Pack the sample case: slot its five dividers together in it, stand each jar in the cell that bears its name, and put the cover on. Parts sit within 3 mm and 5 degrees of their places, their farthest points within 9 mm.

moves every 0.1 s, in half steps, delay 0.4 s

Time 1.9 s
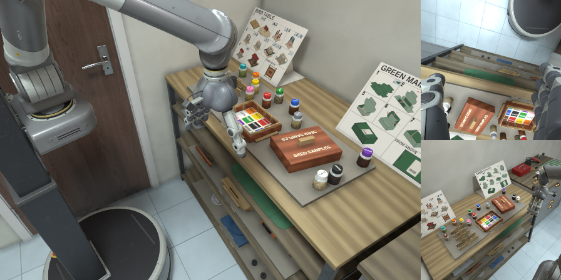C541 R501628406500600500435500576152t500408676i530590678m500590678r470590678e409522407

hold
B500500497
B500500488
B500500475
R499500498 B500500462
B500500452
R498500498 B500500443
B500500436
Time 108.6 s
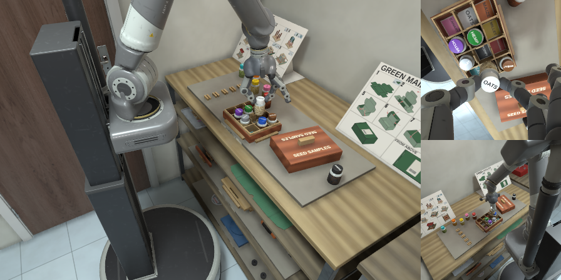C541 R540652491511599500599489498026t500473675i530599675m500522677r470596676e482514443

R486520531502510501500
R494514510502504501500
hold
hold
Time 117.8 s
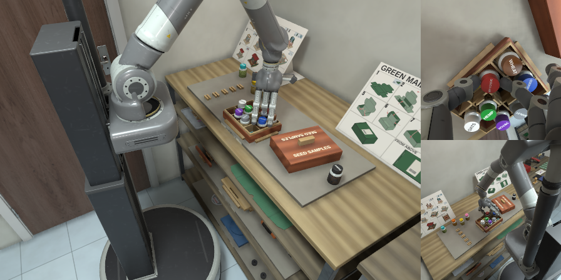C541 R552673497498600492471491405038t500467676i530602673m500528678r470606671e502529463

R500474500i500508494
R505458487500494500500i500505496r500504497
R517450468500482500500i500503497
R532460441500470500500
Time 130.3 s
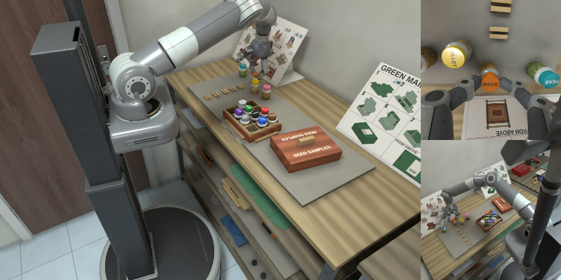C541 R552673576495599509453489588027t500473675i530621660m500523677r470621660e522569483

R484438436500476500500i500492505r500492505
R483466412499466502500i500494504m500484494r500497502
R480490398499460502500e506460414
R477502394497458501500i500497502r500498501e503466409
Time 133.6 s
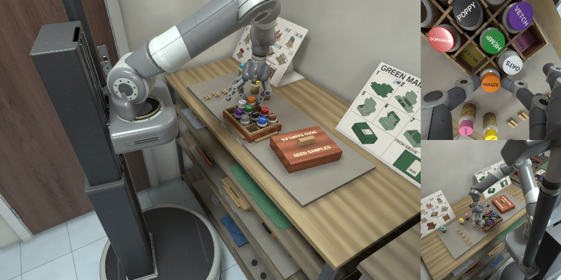C541 R540673519491600503405491528036t500469676i530598675m500529678r470597675e523550437

R501468503i500507494r500505495
R503454519r500505496
R508452540i500502498r500508492
R516470569r500508493e510512547
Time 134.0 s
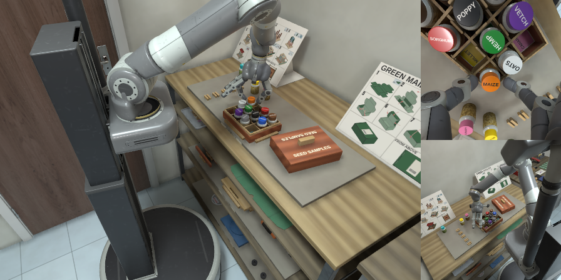C541 R540671519491600503405491528042t500466676i530621660m500531678r470619662e522549436

R520490592r500505496e521534568
R521500599499500502500r500504496
R521500599r500501499
R520500596
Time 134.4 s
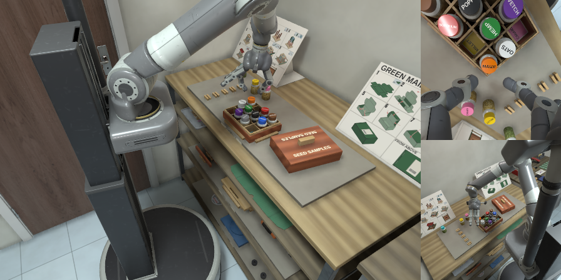C541 R543662530491600503405491528042t500466676i530624657m500532678r470623659e522547442

R519502589
R516508564
R510510534
R504508512
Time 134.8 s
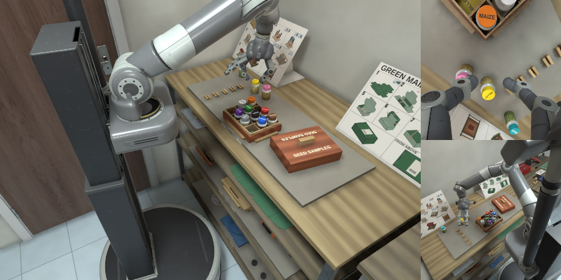C541 R547662552490599503405489528042t500466676i530624657m500532678r470625656e525557460

hold
hold
hold
R503510497
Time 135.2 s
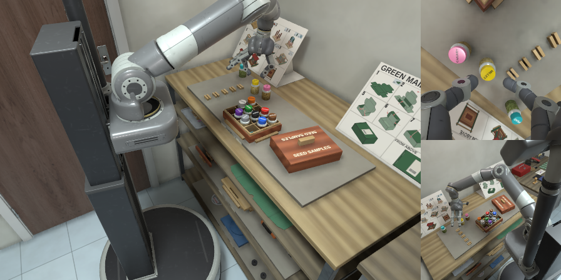C541 R549664559490599503405490528042t500466676i530624657m500532678r470625657e525562469

R503522497
R501532498
R501536498501500503500t500504500m500496500e513526501
R501532498e511524498
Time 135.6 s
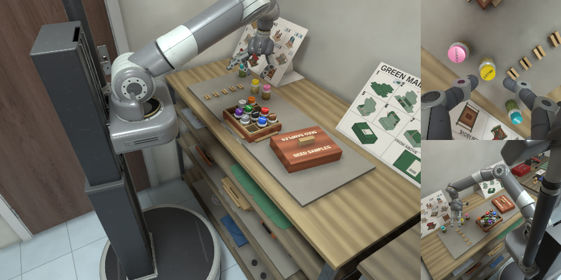C541 R549665559491600503405490528042t500466676i530624657m500532678r470625657e525562469

R501524498t500504500m500496500e506514500
R500512500t500504500m500496500e501504503
Rt500504500m500496500e502504501
R500500500t500504500m500496500
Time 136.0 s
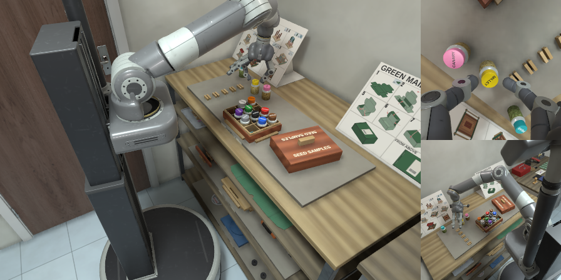C541 R549672558489599503405489528037t500468676i530624657m500529678r470625657e527567469

Rt500504500m500496500
Rt500500501m500499500
Rt500504499i500498502m500493498r500497502
R500498500t500508497i500495504m500486495r500493506
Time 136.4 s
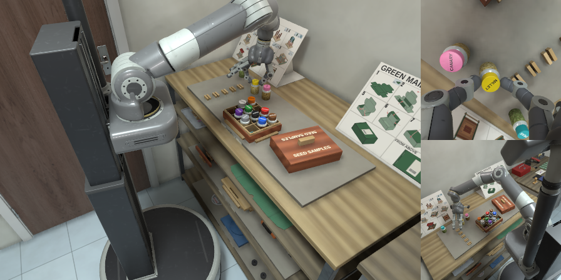C541 R549674558490599504405489528029t500473676i530624657m500525678r470625657e527567469

R500486500t500511496i500493506m500483494r500493506
R500466500i500492506r500492506
R500438500t500512496i500492506m500483494r500492506
R500418496i500492506r500492506
R498416478i500492505r500492505
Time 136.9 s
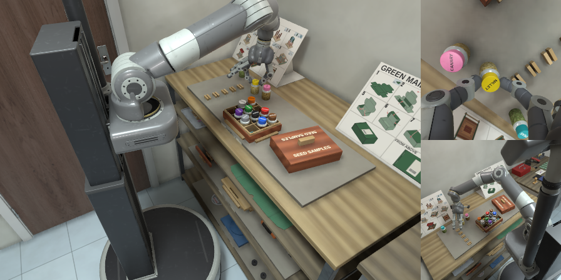C541 R549674558489599504405489528026t500473676i530621660m500523677r470621660e527567469

R497428454i500492505r500492505e488450454
R494456427i500492505r500492505e492456432
R493486407i500492505r500492505e494462422
R494500401i500492504r500493504e491466419
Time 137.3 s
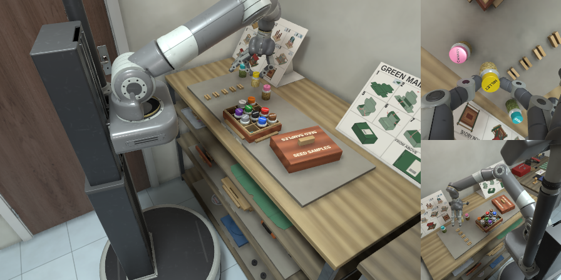C541 R549659558490599504405489528026t500474675i530612667m500523677r470611667e524557466

R493500403i500492504e486468421
R491500402e483470422
R491500402e480472425
R493500403i500498501r500498501e476474428
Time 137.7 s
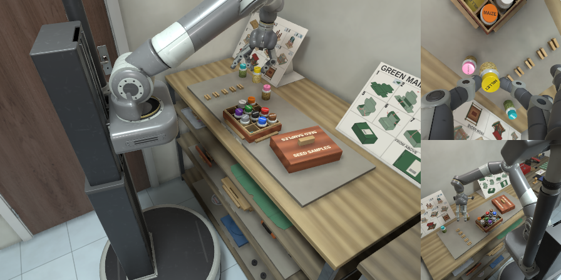C541 R548651538490599504405489528026t500474675i530601673m500523677r470600674e521548449

R494502412e475478437
R495510440e486490460
R498518471e498504484
R501514492e503506497
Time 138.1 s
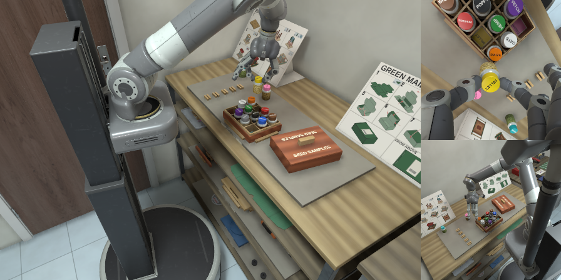C541 R546652516490599504405489528026t500474675i530595676m500523677r470598675e517541431

R501506498e504502501
R498500499498502499500e501500503
Re499500502
hold
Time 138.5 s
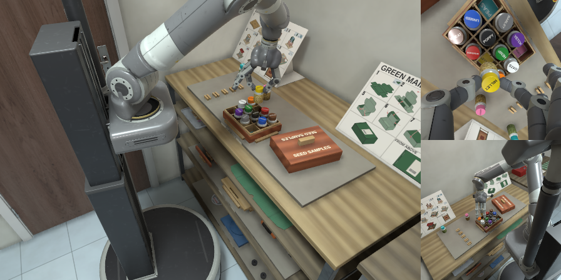C541 R546654507490599504405489528026t500474675i530595676m500523677r470597676e515540425

R502502501
R502514501
R500528500
R499540502501498498500
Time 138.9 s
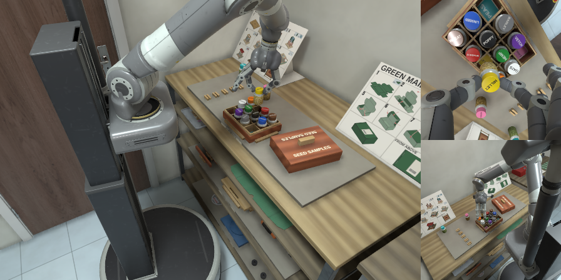C541 R545654507490599503405489529026t500474675i530595676m500523677r470597676e515540426

R499546502
R500552500
R500550500
R500538500
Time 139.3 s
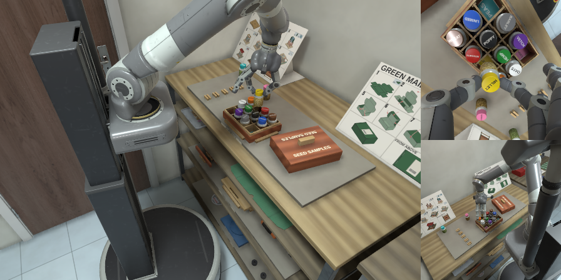C541 R546659507490599503405490529026t500474675i530595676m500523677r470597676e517543427

R500524500t500509497m500488496
R498512499t500503499m500496499
R500504500t500499500m500501500
Rt500498500m500502500
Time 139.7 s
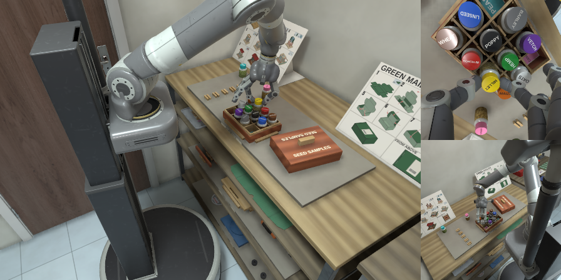C541 R545670508490599503405490528026t500474675i530595676m500523677r470597676e521548429

R500500500t500496500m500503500
Rt500495500m500503500
Rt500494500i500514492m500506500r500513492
Ri500517491r500517490
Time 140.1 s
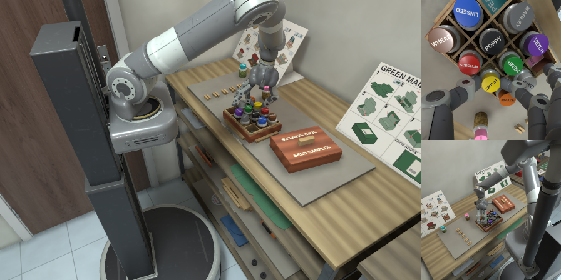C541 R546672508491600503405490528030t500472676i530595676m500525678r470597676e522549429

Ri500517490r500516490
R500498500i500515490r500515489
R500484500i500513490r500511491
R501468503500502500500i500510492r500509493
R507456516500510500500
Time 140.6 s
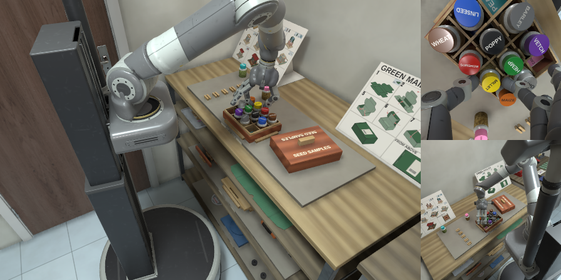C541 R546673508491600503405490528041t500467676i530608669m500531678r470610668e522549429

R515452534500522500500r500502498e494488515
R527468562499538502500e508506540
R536490585499550502500e518520563
R539500593500554500500e521526573
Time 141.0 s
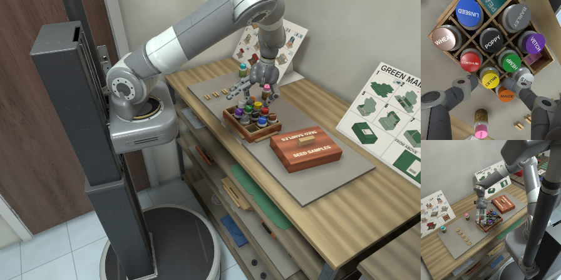C541 R546668508491600504405490530042t500466676i530623659m500532678r470624658e520546429

R539500593500556500500
R538500588500554500500
R536502583501550498500
R526508560501536498500
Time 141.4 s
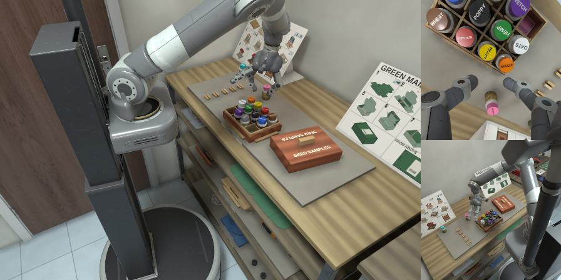C541 R554662526492599506422490562043t500466676i530624658m500532678r470624657e523549441

R514510531503520499500
R506508511503508499500
hold
hold
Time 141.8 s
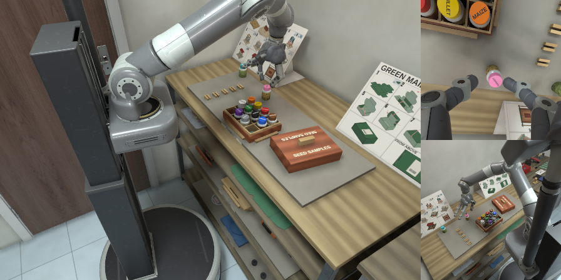C541 R561663544494599508450490586043t500466676i530624657m500532678r470624657e525555456

hold
R498510499
R496522499
R494532500
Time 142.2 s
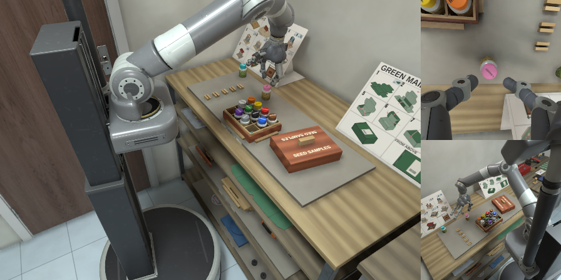C541 R562664545494599509453489588043t500466676i530624657m500532678r470624657e525556457

R496538499t500504500m500497500
R498534499m500496500
R500524500t500504500m500496500
R500512500t500504500m500496500
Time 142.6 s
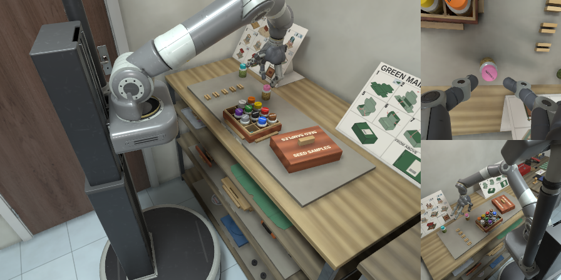C541 R561667545495599509453489587043t500466676i530624657m500532678r470624657e526557458

R498504499t500504500m500496500
Rt500504500m500496500
Rt500504500m500496500
Rt500499500m500501500
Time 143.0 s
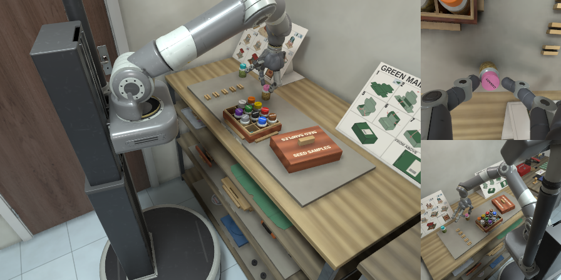C541 R561674545495599509453489587035t500470676i530624657m500528678r470624657e527560459

Rt500503499i500499501m500494498r500498502
R500496500t500508498i500493506m500487496r500494505e501502496
R500482500t500511496m500483494r500493506e498496493
R501464498i500492506r500492506e492482493
R500434500t500512497i500492506m500484495r500492506e484466492
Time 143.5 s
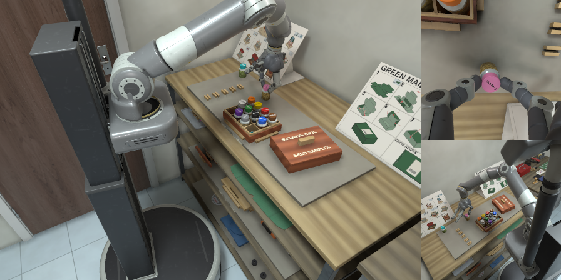C541 R560674545495599510453489587029t500472676i530624657m500525678r470624657e527560459

R494412498500502500500t500511497i500492506r500492506e477454487
R478416480500512500500i500492505r500492505e470442471
R458434460500524500500i500492505r500492505e461432457
R439464442500534500500i500492505r500492505e456430448
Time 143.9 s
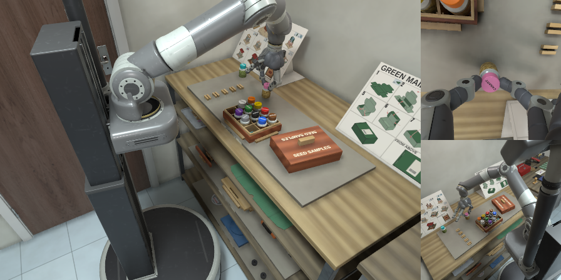C541 R561666545495599510453489587026t500474675i530615665m500523677r470615665e525556457

R426488432499538502500i500492505r500492505e452434447
R421500428499540502500r500492504e446436451
R421500428499542502500e440438457
R421500428499542502500i500499500r500495502e434440466
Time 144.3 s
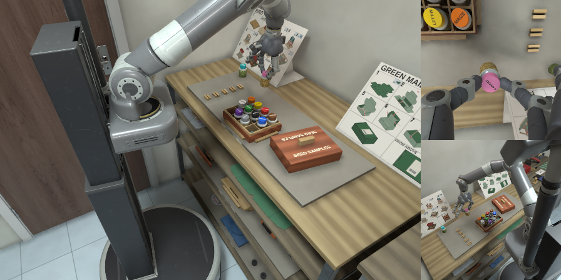C541 R554652539497599511465489593026t500474675i530606671m500523677r470607670e517541448

R422500431499542502500e427442472
R424500431499540502500i500499500r500497501e423444478
R429502436499538502500i500497501e424452485
R451512455499526502500
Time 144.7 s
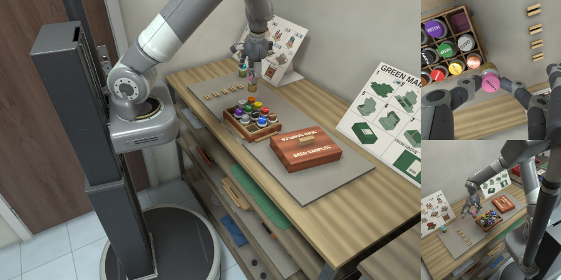C541 R537651523500599511496489599026t500474675i530600675m500523677r470598675e503527438

R475520477499512502500i500496501
R492514493499506502500
hold
hold
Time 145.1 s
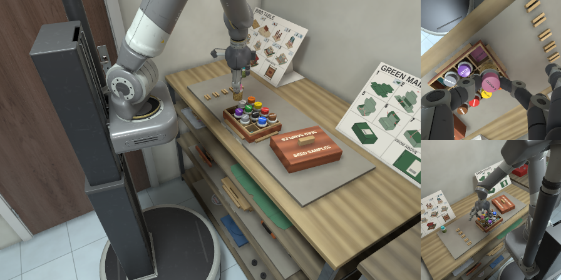C541 R520653508504599511526488596026t500474675i530597675m500523678r470594676e487516435

R500500500499498502500
R502500501
hold
R500502500
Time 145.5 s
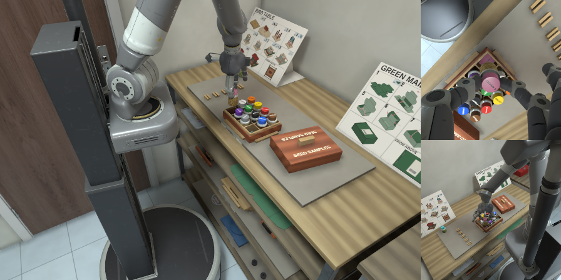C541 R518654507503599511529489595026t500474675i530594676m500523678r470594676e487516435

R499514502499500497500
R499528504497500497500
R499540504
R500546500
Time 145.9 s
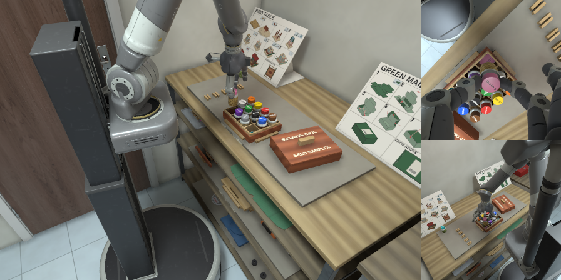C541 R519655507503599510529489595026t500474675i530594676m500523678r470594676e488517435

R501550498
R500550500501500498500
R499538502
R500524500t500508497m500488496
